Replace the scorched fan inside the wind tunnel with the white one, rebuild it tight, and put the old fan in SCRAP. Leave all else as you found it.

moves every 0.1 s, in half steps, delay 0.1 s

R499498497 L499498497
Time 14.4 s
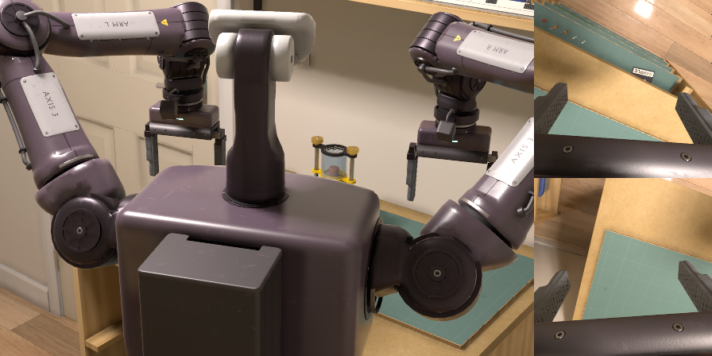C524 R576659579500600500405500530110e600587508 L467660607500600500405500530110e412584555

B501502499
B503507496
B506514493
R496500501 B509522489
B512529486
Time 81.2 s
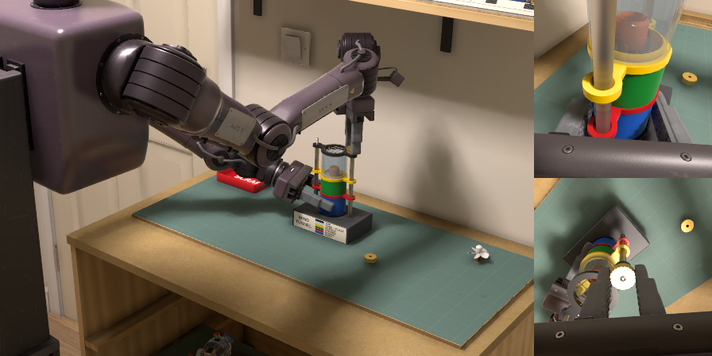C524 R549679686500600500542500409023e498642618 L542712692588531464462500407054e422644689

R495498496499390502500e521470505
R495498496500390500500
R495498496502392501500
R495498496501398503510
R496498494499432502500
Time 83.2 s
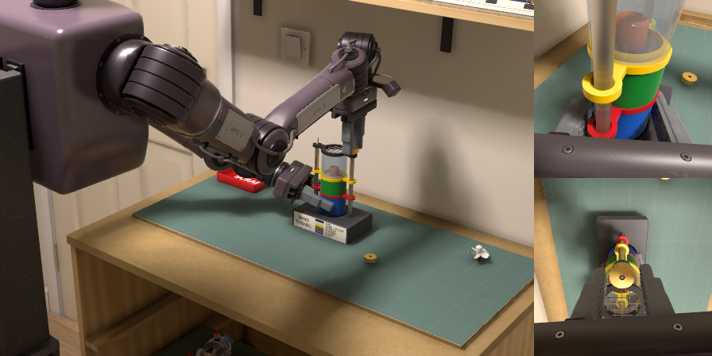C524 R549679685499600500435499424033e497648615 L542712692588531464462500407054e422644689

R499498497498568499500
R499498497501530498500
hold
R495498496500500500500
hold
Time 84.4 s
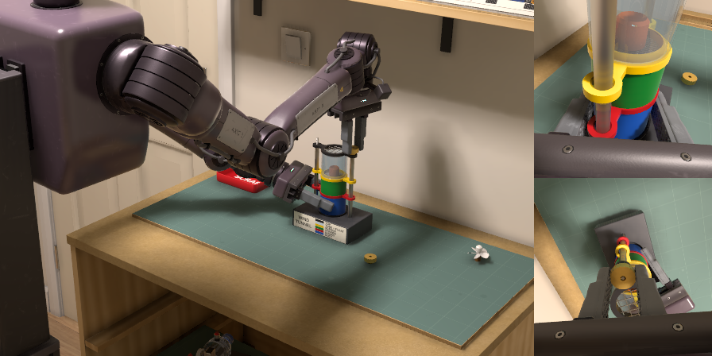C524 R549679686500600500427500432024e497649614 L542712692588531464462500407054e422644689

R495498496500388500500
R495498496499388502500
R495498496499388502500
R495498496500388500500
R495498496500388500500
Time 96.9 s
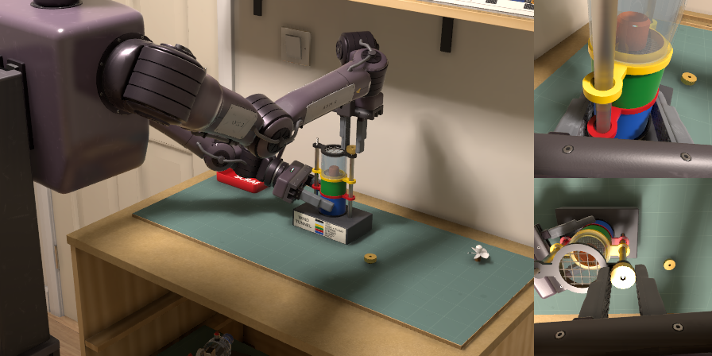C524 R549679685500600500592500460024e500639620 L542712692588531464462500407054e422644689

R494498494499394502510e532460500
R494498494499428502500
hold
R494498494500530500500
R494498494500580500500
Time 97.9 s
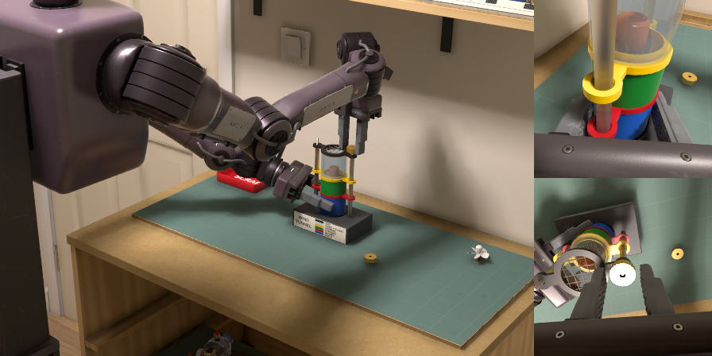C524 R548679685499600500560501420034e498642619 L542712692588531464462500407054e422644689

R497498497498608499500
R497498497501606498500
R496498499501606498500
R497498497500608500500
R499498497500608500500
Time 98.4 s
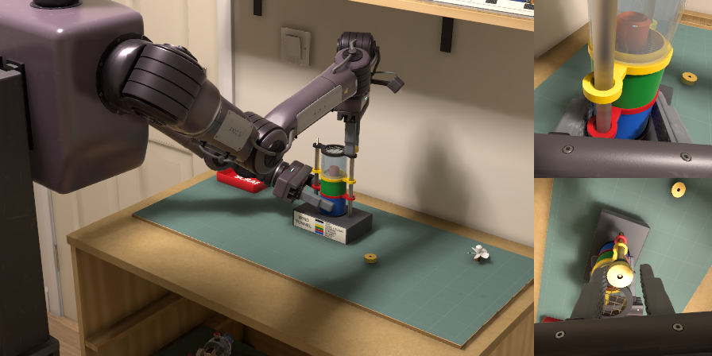C524 R548679685500600500462500408034e496647616 L542712692588531464462500407054e422644689

R499500497500608500500
R497498497500600500481
R496498499500566500500
hold
R499498497500466500500
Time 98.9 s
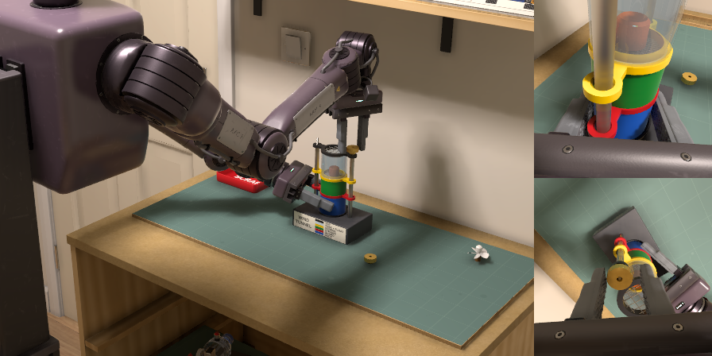C524 R548679685500600500406500465029e497650614 L542712692588531464462500407054e422644689

R493498495497416501500 L496496499500498500500
R493498495500394500500
R493498495500388500500
R493498495499388502500
R493498495499388502500
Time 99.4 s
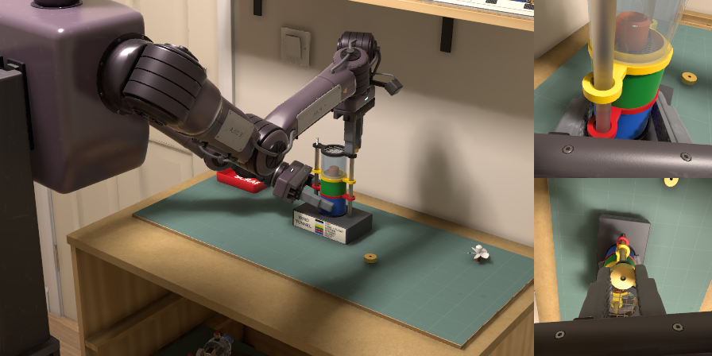C524 R549679685500600500461500408023e496648615 L542712692588531464462500407054e422644689

R493498495500388500500
R494498494500388500500
R494498494499388502500
R494498494499388502500e518472508
R494498494500388500500
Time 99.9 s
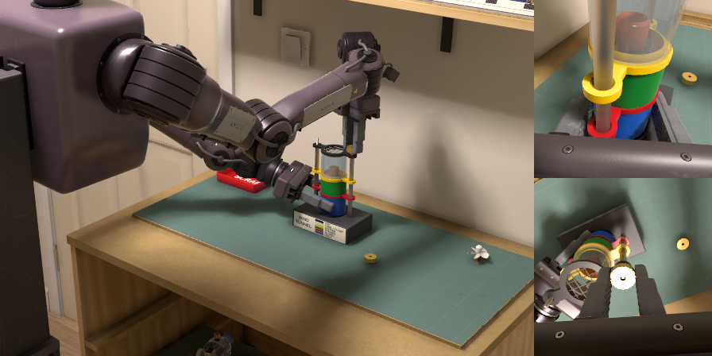C524 R549679685500600500568500427023e498642619 L542712692588531464462500407054e422644689

R494498494500388500500
R494496494499388502500
R494494494499396502500
R494494494500430500500
R494492494500466500500
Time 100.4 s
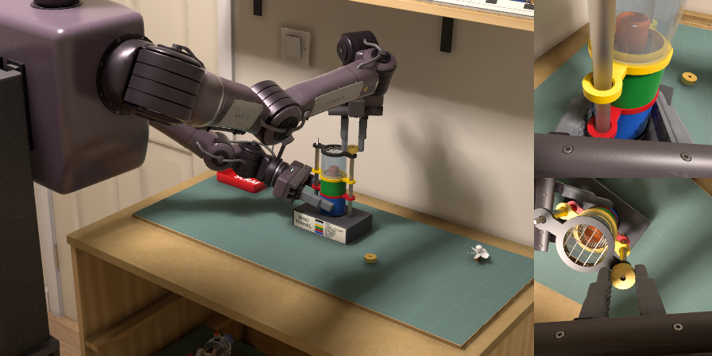C524 R549679685499600500600501505023e502635620 L542712692588531464463500407054e422644689

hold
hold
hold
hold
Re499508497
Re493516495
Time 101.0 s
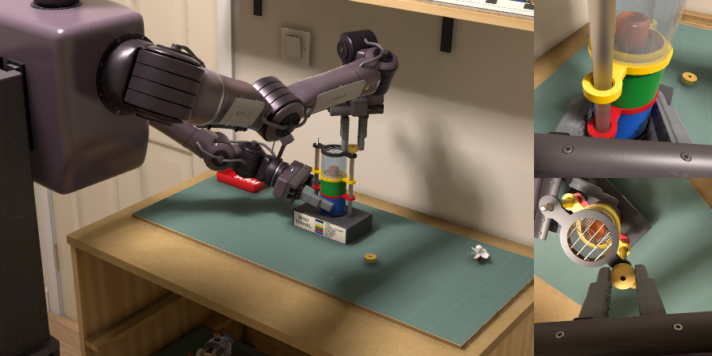C524 R549678685499600500599501514023e502634621 L542712692588531464463500407054e422644690

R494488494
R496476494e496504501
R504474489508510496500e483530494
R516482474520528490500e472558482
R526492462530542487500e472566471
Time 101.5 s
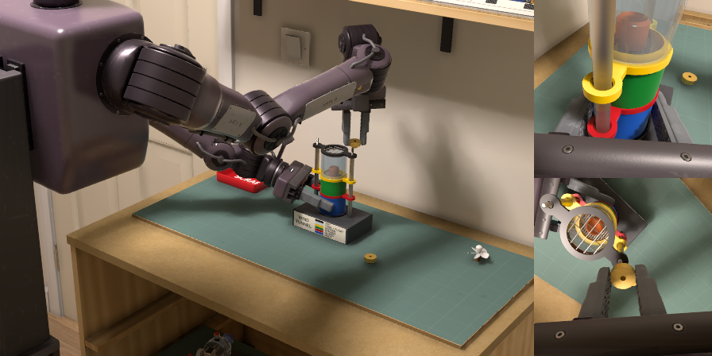C524 R550674684502600505600498507024e498639621 L542712692588531464463500407054e422644689

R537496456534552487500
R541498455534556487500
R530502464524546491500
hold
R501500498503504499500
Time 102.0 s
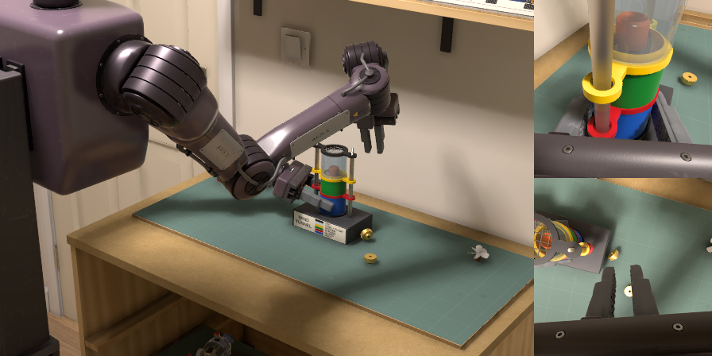C524 R559675673519595527592492463015e491656611 L542712692588531465463500407054e422644689

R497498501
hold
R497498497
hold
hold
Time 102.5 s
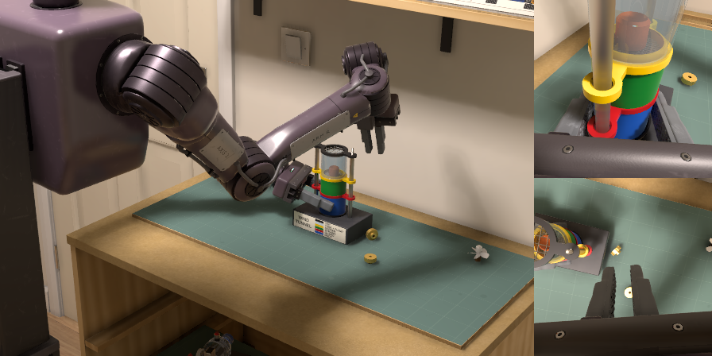C524 R559675674519594527592492462015e491657610 L542712692588531465463500407054e422644689

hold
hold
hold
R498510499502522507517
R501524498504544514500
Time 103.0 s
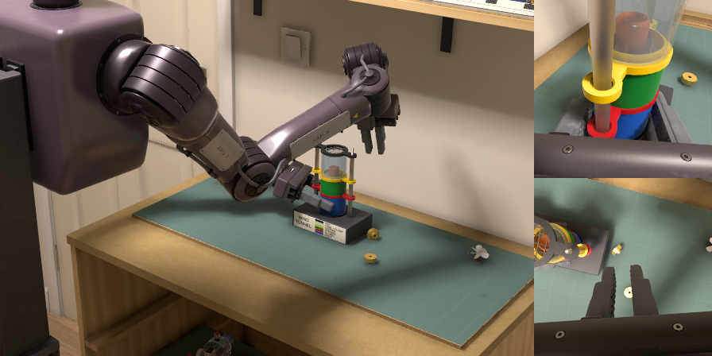C524 R559675674519594527591493460015e491657610 L542712692588531465463500407054e422644689

R501534498504556518500 L497496497
R501536498504562520500
R501538498504564520500
R501536498504566520500
R500536500505566521500
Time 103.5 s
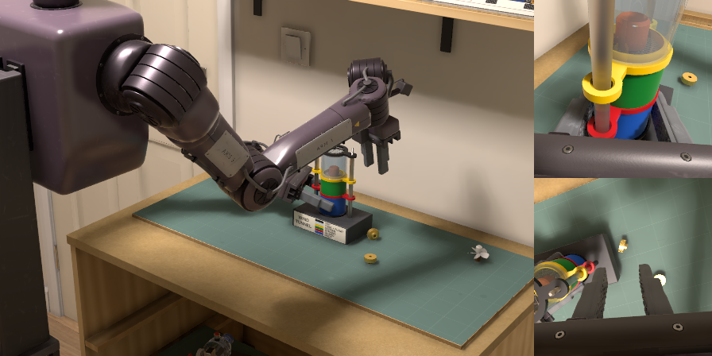C524 R560685674514597520555509417032e494659605 L542712692588531465463500407054e422644690

R500536500505564521500
R498536499504564520500
R498536499504564520500
R500536500504564520500
R500536500504564520500
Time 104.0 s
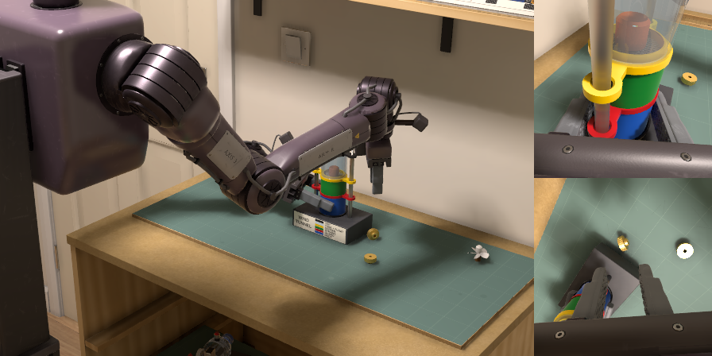C524 R561696674505598517492518402032e495660603 L542712692588531465463500407054e422644690

R499536502504564520500
R499536502505564521500
R499536502505564521500
R499536502504564520500
R501534503504564520500
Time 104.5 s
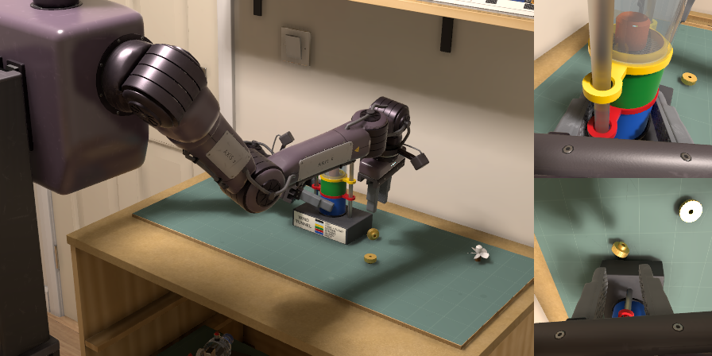C524 R561707675496598520433512427032e495660604 L542712692588531465463500407054e422644690

R501534503504562520500
R499530502503554516500
R499524502502544513500
R498512499502524507500
R496500499
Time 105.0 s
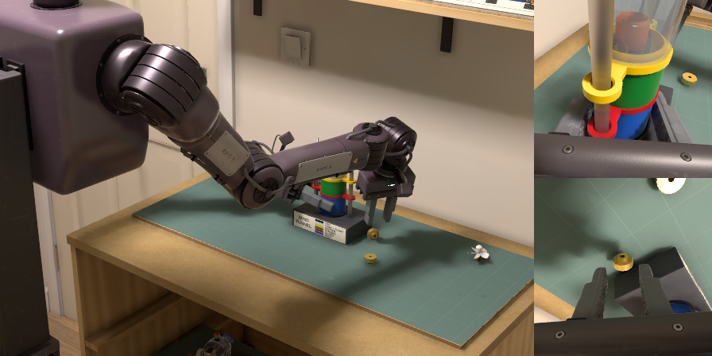C524 R562716676492596526405500470032e494659606 L542712692588531465463500407054e422644690

R496498499500500500500
R496498499
hold
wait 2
R498498499
R499498502
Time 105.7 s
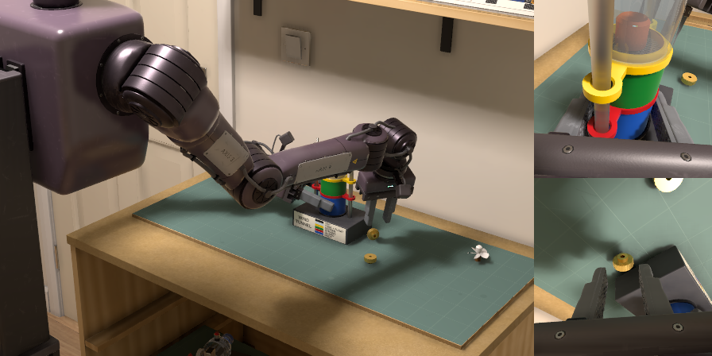C524 R562716676492596526404500471032e494659606 L542712692588531465463500407054e422644690

hold
R498498499
hold
hold
R496510501
R494524504
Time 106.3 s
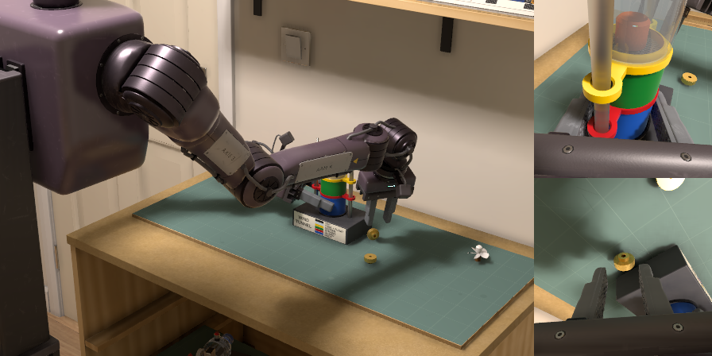C524 R562717676492596526404500471032e494658606 L542712692588531465463500407054e422644690

R494530506500498500500
R495530507
R494530504
R492526504
R495512502
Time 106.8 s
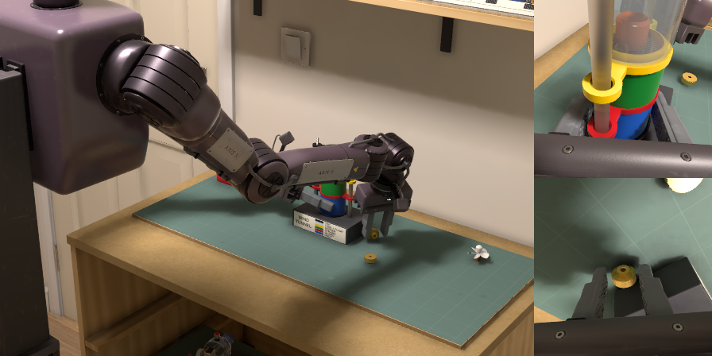C524 R561726679491596526405500470032e497656607 L542712692588531465463500407054e422644690

hold
R497498497
hold
hold
hold
R496496499500498500483
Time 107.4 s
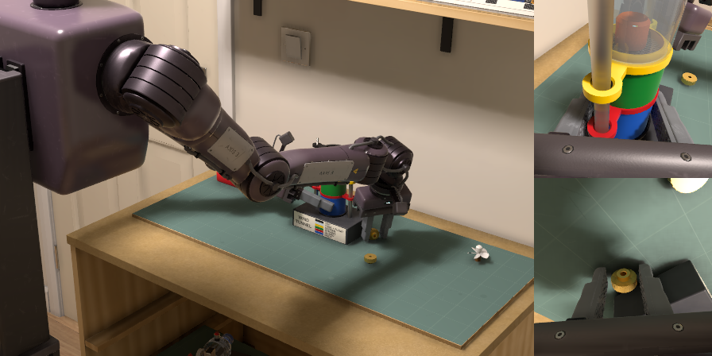C524 R561727679491596526405500470032e497656607 L542712692588531465463500407054e422644690

hold
R497498497
hold
hold
hold
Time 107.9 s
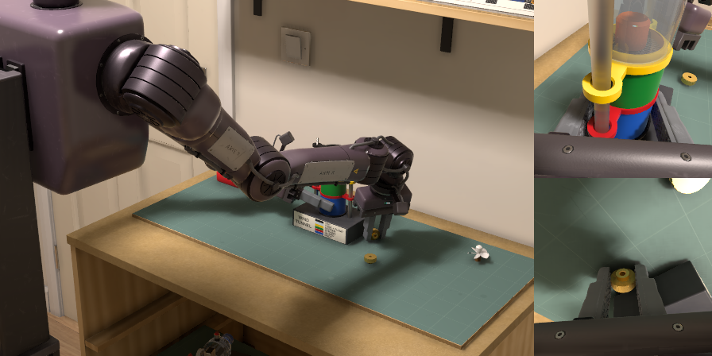C524 R561727679491596526405500469024e497656607 L542712692588531465463500407054e422644690

R498488495
R500472489
R503466473501486498500
R506476451500464500500
R513490432500446500500
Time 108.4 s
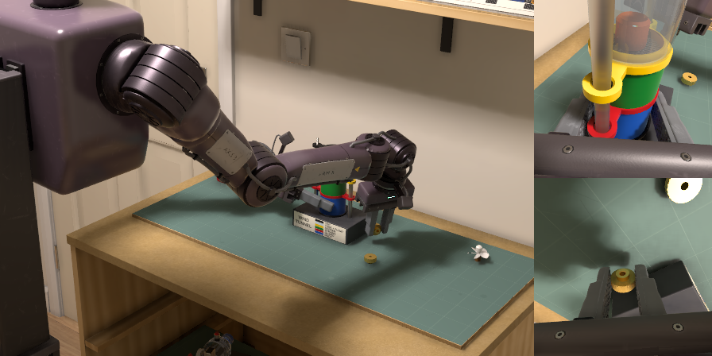C524 R562722675490596525408500461023e496658606 L542712692588531465463500407054e422644690

R516494423500436500500
R516496419499432502500
R516496419500430500500e541484480
R517498421500434500500e537484479
R513500426500440500500
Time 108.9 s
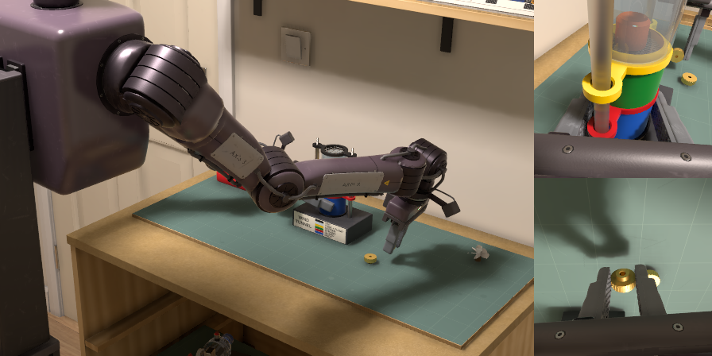C524 R568722653477596514449500414023e503657599 L542712692588531465463500407054e422644690

R508504446500454500500
R504512472500476500500
R500516489500490500500
R497520497
R496514499500500500511
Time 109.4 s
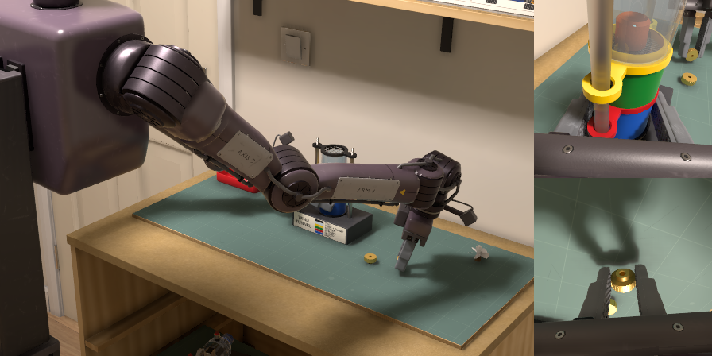C524 R570725644473596507476500403023e509655595 L542712692588531465463500407054e422644690

R496504501
hold
hold
hold
R494498498
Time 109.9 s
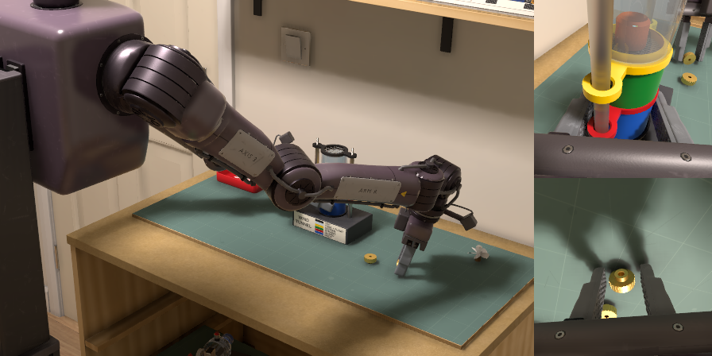C524 R570727644473596507476500403034e510654595 L542712692588531465463500407054e422644689

hold
hold
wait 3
R494494500
hold
hold
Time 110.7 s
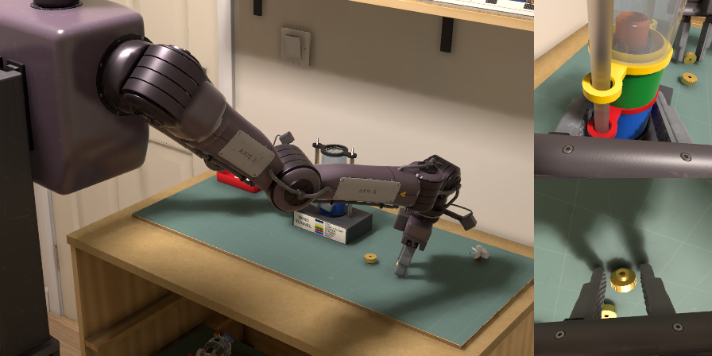C524 R570727644473596507476500403034e510655595 L542712692588531465463500407054e422644690

hold
R497496497495500483500
R497494497490500467500
R494492498489500458500
R496490499489500452500
R496494501488500449500
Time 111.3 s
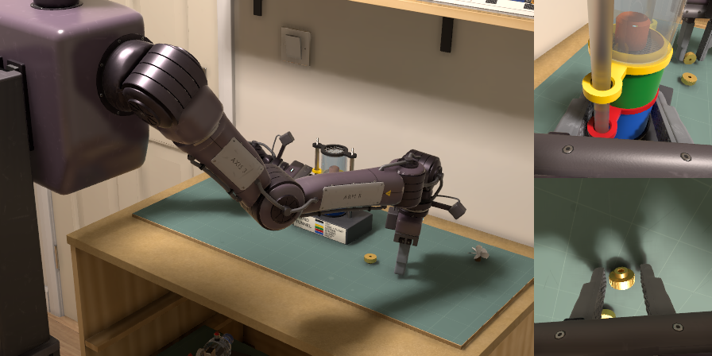C524 R570726643494600501475500403034e502663590 L542712692588531465463500407054e422644690

R497496501487500447500
R498496499485500446500
R496498501485500446500
R496502501486498449500
R496502501489498452500
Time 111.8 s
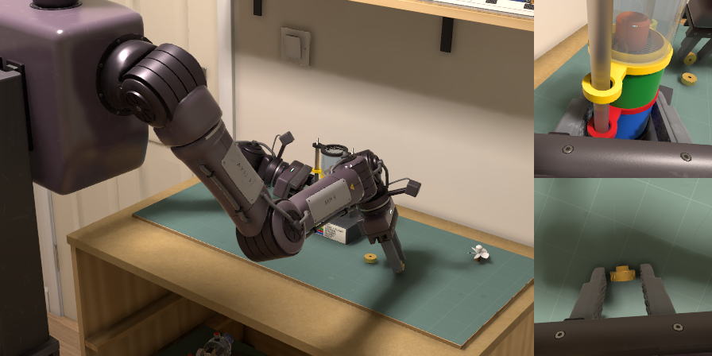C524 R570725644544589488475500403034e504667570 L542712692588531465463500407054e422644689

R496502501489500458500
R494504498489500464500
R496500499495498479500
hold
hold
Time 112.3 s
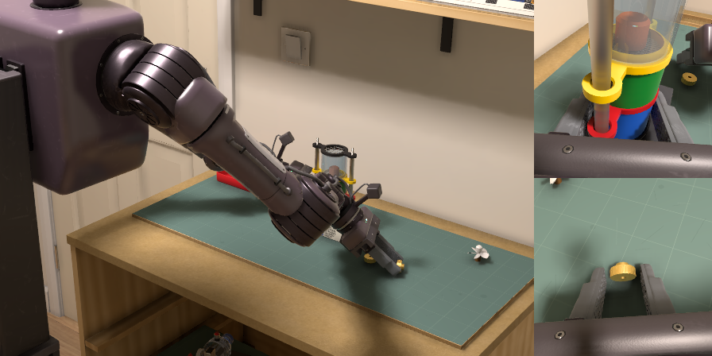C524 R570726644572567482475500403034e516658569 L542712692588531465463500407054e422644689

R494500498
hold
hold
R498500499
R500500500
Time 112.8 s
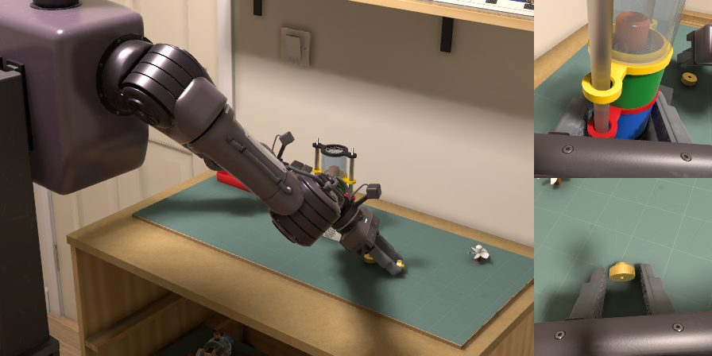C524 R570726644572567482476500403034e516658569 L542712692588531465463500407054e422644689

hold
hold
hold
R496498499498500499481
hold
hold
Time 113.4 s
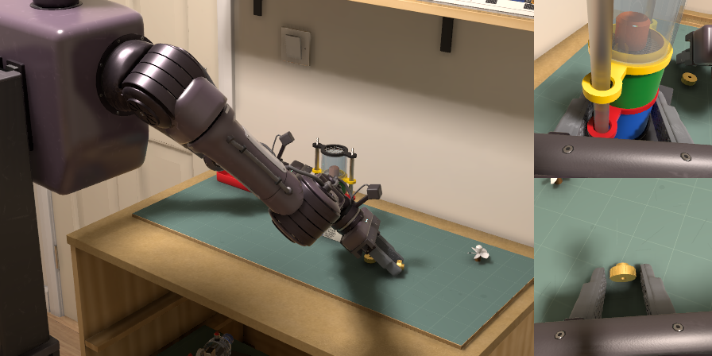C524 R570726644572567482476499403034e516658569 L542712692588531465463500407054e422644689

hold
hold
hold
hold
hold
R497496501506504506490
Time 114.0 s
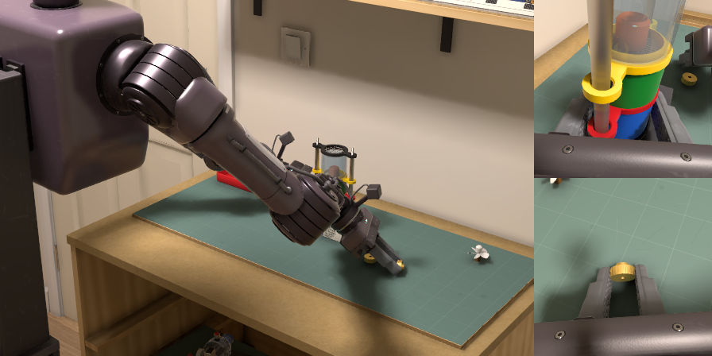C524 R570726644572567482476499403023e516658569 L542712692588531465463500407054e422644689

R496490501514508520500
R496488501520512533500
R496488501525514538500
R496488499528516541500
R498488499529520544500
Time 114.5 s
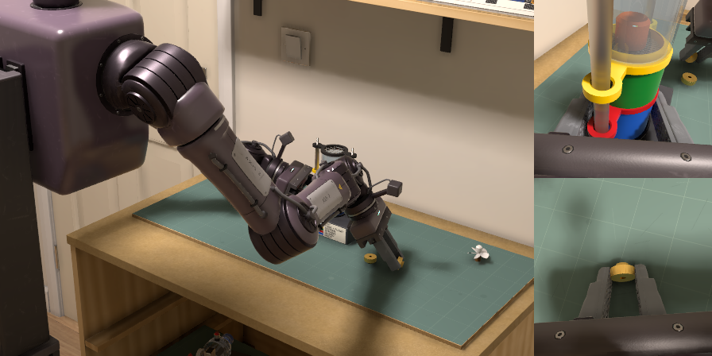C524 R569724644550586489465508407023e507665567 L542712692588531465463500407054e422644689

R501490498530520547500
R499492497532520547500
R499494497532522549500
R499496497532522549500
R498498499533520550500
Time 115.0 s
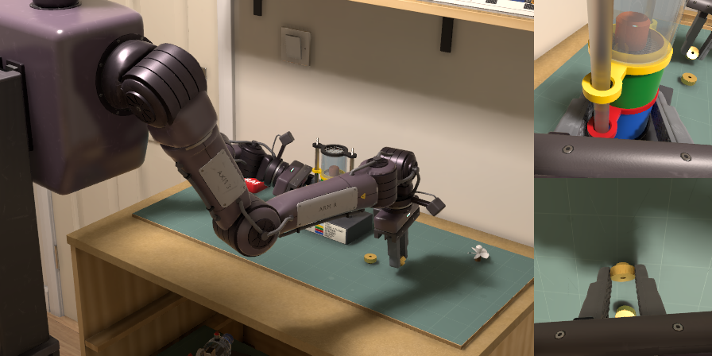C524 R569723644505599512443513419023e493671584 L542712692588531465463500407054e422644689

R496500499532520549500
R496502499530518547500
R498502499528518541500
R498502499525516538500e554460504
R497504497522514533500
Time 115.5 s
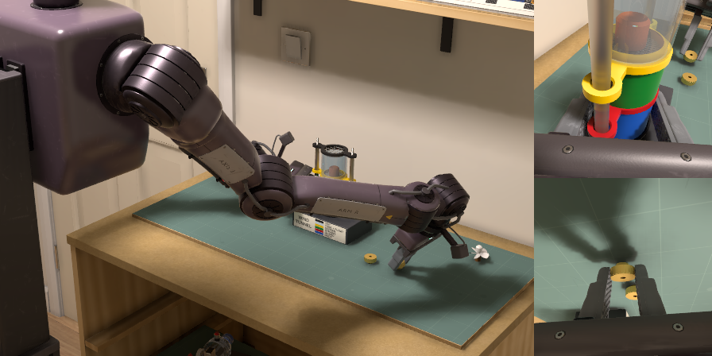C524 R569724645468585542426505433023e500660597 L542712692588531465463500407054e422644689

R496504499516510522500
R498504499507504509500
R497504497501502503500
R497502497
R496500499500500500515
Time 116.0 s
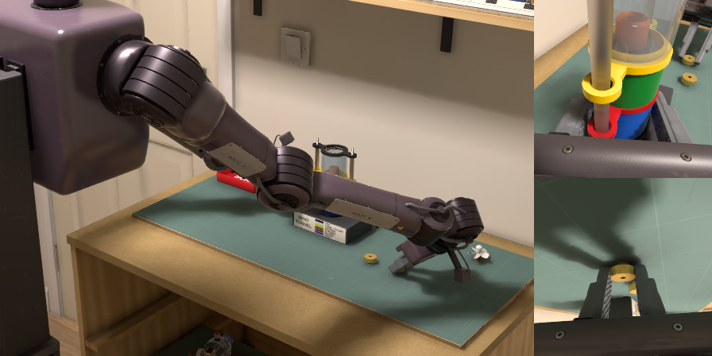C524 R569726645458574553421500438023e509655595 L542712692588531465463500407054e422644690

hold
hold
hold
hold
hold
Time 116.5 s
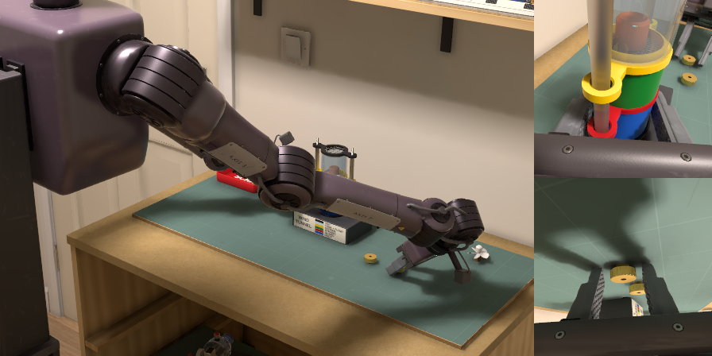C524 R569727645458574553422500438038e509655595 L542712692588531465463500407054e422644689

hold
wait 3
R494494498
hold
hold
hold
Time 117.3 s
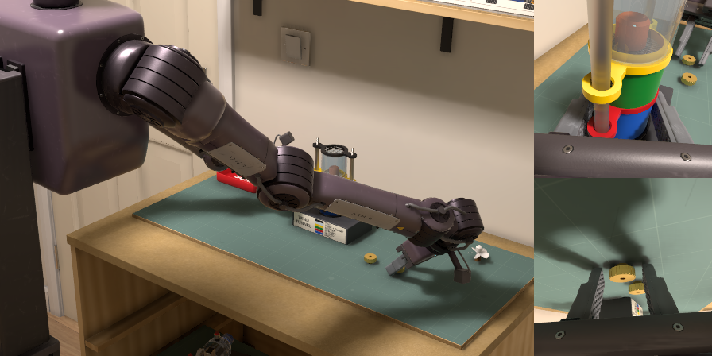C524 R569726645458574552422500438038e509655595 L542712692588531465463500407054e422644690

R496472499 L494482498
R496452499 L494470498
R494464500 L496476499
R494486500e511494493
Re520492484
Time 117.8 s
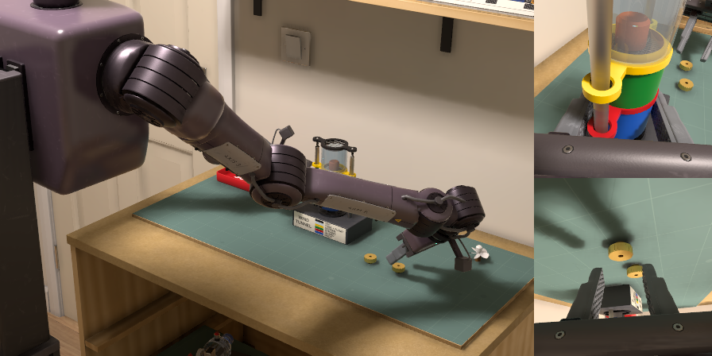C524 R569720645458574552422500438038e506656598 L542709692588531465463500407054e420641693

R498496499500500500492e523492483 L496496499
R492482506501494490500e502498501 L496486499
R480460514502482475500e469506529 L496472499
R469456523505470461500 L496454499
R464470530506462453500 L496442499
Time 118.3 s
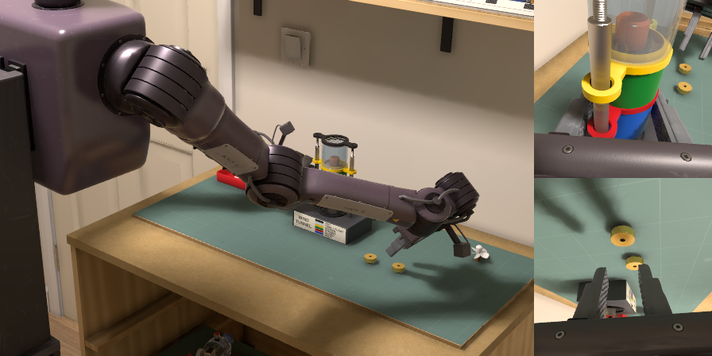C524 R567715647464579550428510431030e504656600 L542705692588531465463500407054e419639695

R465482532505460449500 L497432497
R468486531506460447500 L497422497
R468484531508460448500 L496414499
R467482533508458448500 L496412499
R467480533506458447500 L497414497
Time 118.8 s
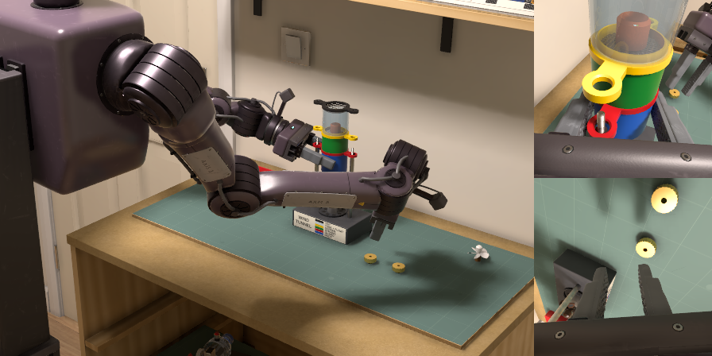C524 R558710656489589545473541413030e487663604 L542685692588531465463500407054e414626704

R467480533507460449500 L499414497
R469480534507460449500 L498424499
R469480536508460448500 L498440499
R466480537508460448500 L499460497
R466478537508460448500
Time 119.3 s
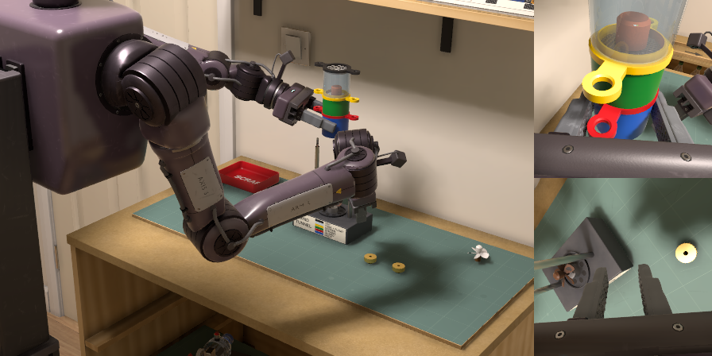C524 R549705666515585551531545416030e480674586 L542665692588531465463500407054e409614709

R469478536506458447500
R469478536506460447500e544492416
R468476538508460446500e544484428 L498498499
R466474537508460446500e547480444
R467476533506464451500e543478462
